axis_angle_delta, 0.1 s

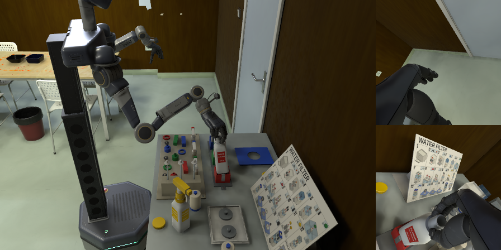R 539 -407 222, 9 -15 -98, 37 -91 18, 19, tips 15 30 124, 24 63 125, 6 65 125, -10 43 56, -22 41 51. L 412 500 313, 0 0 -100, -79 -62 0, 96, tips 15 12 123, 21 -106 124, 4 -106 125, -13 -107 122, -28 -104 102. Base. Camera 104 -1419 986, 23 82 -53, 96 -27 0

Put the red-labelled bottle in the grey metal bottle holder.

right position: 0.5 -0.8 -0.6; rotation: 0.88 0.47 0.00 2.8; gripper: 0.4; thumb: 0.1 1.4 -0.4; index: -0.2 -0.8 -0.2; middle: 0.0 -0.7 -0.3; ring: 0.0 0.0 0.0; little: 0.0 0.0 0.0
left position: 0.0 0.0 0.0
base: 0.0 0.0 0.0
